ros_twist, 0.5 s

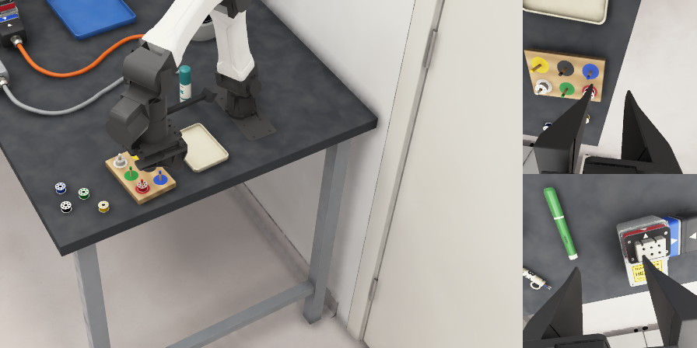R 397 -295 916, -6 4 -100, 5 100 3, 75. L 301 451 899, -1 -3 -100, -2 100 -3, 40. Camera 817 1515 2104, -39 -57 -73, -85 52 5

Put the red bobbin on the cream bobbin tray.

right_twist: {linear: {x: 0.000, y: 0.000, z: 0.000}, angular: {x: 0.00, y: 0.00, z: 0.00}}
right_gripper: {position: 0.075}
left_twist: {linear: {x: 0.101, y: -0.062, z: -0.054}, angular: {x: 0.00, y: 0.01, z: 0.00}}
left_gripper: {position: 0.040}
